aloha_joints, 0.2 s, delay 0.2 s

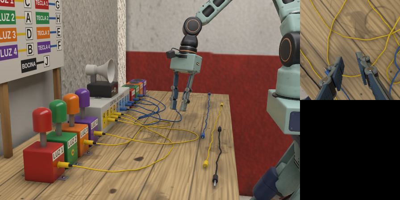R joints 77 36 65 127 -29 37 -57, 408 -82 915, 13 23 -96, 88 -47 0, 29. Torso joints 350. Base. Camera 348 1149 1205, 13 -97 -22, -99 -14 1
[1.350, 0.627, 1.133, 2.216, -0.513, 0.639, -0.987, 0.21, 0.350, 0.000, 0.000, 0.000]

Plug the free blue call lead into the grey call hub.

[1.496, 0.679, 1.206, 2.327, -0.597, 0.687, -1.269, 0.21, 0.350, 0.000, 0.000, 0.000]
